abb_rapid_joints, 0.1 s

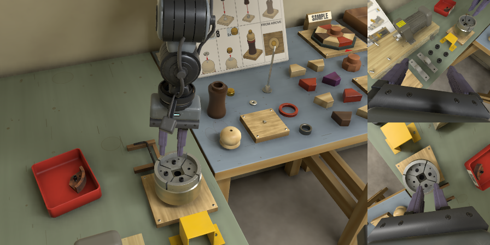R joints 100 46 -116 98 -69 -1 -88, 517 -294 138, 9 -4 -99, 76 -64 9, 26. L joints 99 39 -116 90 -26 18 -108, 611 88 214, 25 -65 -72, -96 -25 -11, 94. Torso joints 662. Base. Camera 877 140 705, -50 -55 -66, -74 67 0
T_ROB_R: MoveAbsJ [100.0,45.7,-116.0,97.9,-68.7,-1.1,-88.4], vmax, fine, tool0;
T_ROB_R: g_MoveTo 25.8;
T_ROB_L: MoveAbsJ [98.8,39.4,-115.8,90.4,-25.9,17.7,-107.6], vmax, fine, tool0;
T_ROB_L: g_MoveTo 94.0;
Set_torso [661.7];
Set_base [0.0,0.0,0.0];

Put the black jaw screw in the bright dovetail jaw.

T_ROB_R: MoveAbsJ [99.5,47.8,-115.6,94.0,-66.6,-5.0,-78.9], vmax, fine, tool0;
T_ROB_R: g_MoveTo 27.1;
T_ROB_L: MoveAbsJ [98.9,39.4,-115.8,90.4,-26.0,17.7,-107.6], vmax, fine, tool0;
Set_torso [660.8];
